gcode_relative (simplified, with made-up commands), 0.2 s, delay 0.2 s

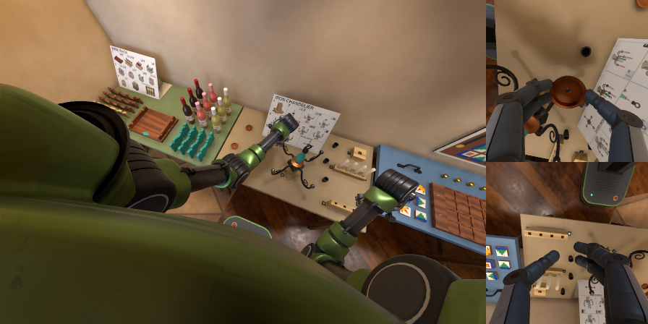R 402 -399 1141, -1 3 -100, -21 98 3, 22, tips 0 -20 146, 12 19 146, -12 19 146. L 657 23 1009, -3 0 -100, 98 18 -3, 47, tips 0 34 145, 12 -29 147, -12 -30 146. Base. Camera 90 22 1828, 39 16 -91, 38 -92 0

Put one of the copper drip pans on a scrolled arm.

T1 G91 G1 X0.0 Y-0.3 Z-0.1 A0.0 B0.0 C0.0 S22.1
T2 G91 G1 X9.7 Y-10.1 Z0.8 A0.0 B0.0 C0.0 S32.0
